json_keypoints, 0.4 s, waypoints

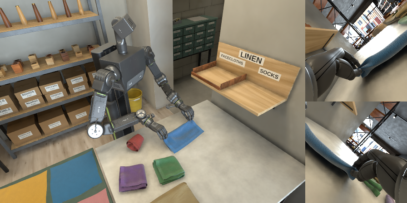R 427 -170 56, 55 -9 -83, 82 -14 55, 4, tips 15 34 103, 18 50 106, 4 51 105, -10 45 103, -23 46 92. L 502 47 55, 52 -20 -83, -77 30 -56, 3, tips 14 -34 103, 18 -50 105, 4 -49 104, -11 -45 102, -24 -46 91. Base. Camera 827 -860 907, -45 67 -58, 86 51 -8
{"right": {"points": [360.9, -159.6, 155.7, 416.8, -168.2, 49.2, 436.3, -171.4, 62.4], "thumb": [15.1, 34.1, 102.9], "index": [18.0, 50.0, 105.6], "middle": [3.6, 50.9, 105.4], "ring": [-10.2, 44.8, 102.7], "little": [-23.2, 46.0, 91.9]}, "left": {"points": [439.4, 71.2, 154.8, 492.8, 50.8, 48.6, 510.5, 43.9, 61.4], "thumb": [14.3, -34.2, 102.8], "index": [18.2, -50.2, 105.4], "middle": [3.5, -49.1, 104.4], "ring": [-10.9, -44.6, 102.0], "little": [-23.6, -45.9, 91.5]}, "base": [0.0, 0.0, 0.000]}

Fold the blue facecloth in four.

{"right": {"points": [323.2, -145.5, 130.0, 379.3, -154.4, 23.9, 395.9, -157.1, 34.7], "thumb": [14.0, 42.1, 99.8], "index": [17.0, 43.2, 102.3], "middle": [3.1, 47.6, 103.2], "ring": [-10.2, 44.6, 102.6]}, "left": {"points": [401.0, 85.3, 128.8, 454.2, 64.6, 22.8, 469.8, 58.6, 33.7], "thumb": [13.9, -42.2, 99.8], "index": [17.3, -42.8, 103.2], "middle": [3.6, -46.8, 103.4], "little": [-23.6, -46.8, 91.5]}}
